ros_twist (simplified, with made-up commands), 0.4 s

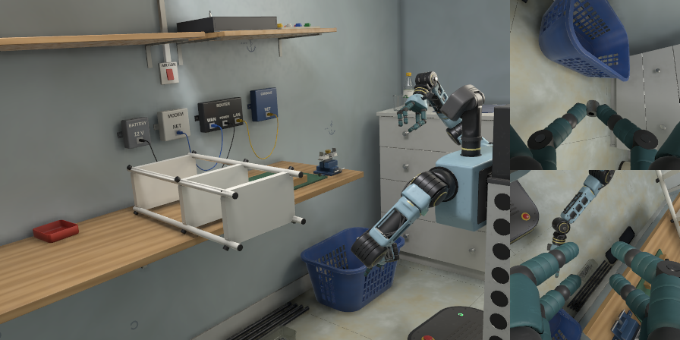R 330 -51 1032, -7 68 -73, 50 66 57, 29, tips 18 -23 131, 19 23 131, -19 23 131, -19 -22 131. L 447 25 472, 72 -54 -44, 8 -56 82, 112, tips 19 92 115, 19 -92 115, -19 -16 133, -19 9 131. Base. Camera -747 1601 1346, 76 -61 -23, -64 -77 -8

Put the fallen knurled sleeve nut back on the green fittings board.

right_twist: {linear: {x: 0.000, y: 0.001, z: 0.000}, angular: {x: 0.00, y: 0.00, z: 0.00}}
right_gripper: {position: 0.029}
right_thumb: {thumb_x: 0.000, thumb_y: 0.000, thumb_z: 0.000}
right_index: {index_x: 0.000, index_y: 0.000, index_z: 0.000}
right_middle: {middle_x: 0.000, middle_y: 0.000, middle_z: 0.000}
right_ring: {ring_x: 0.000, ring_y: 0.000, ring_z: 0.000}
left_twist: {linear: {x: 0.000, y: 0.000, z: 0.000}, angular: {x: 0.00, y: 0.00, z: 0.00}}
left_gripper: {position: 0.112}
left_thumb: {thumb_x: 0.000, thumb_y: 0.000, thumb_z: 0.000}
left_index: {index_x: 0.000, index_y: 0.000, index_z: 0.000}
left_middle: {middle_x: 0.000, middle_y: 0.000, middle_z: 0.000}
left_ring: {ring_x: 0.000, ring_y: 0.000, ring_z: 0.000}
cmd_vel: {linear: {x: -0.001, y: 0.318}, angular: {z: -0.111}}
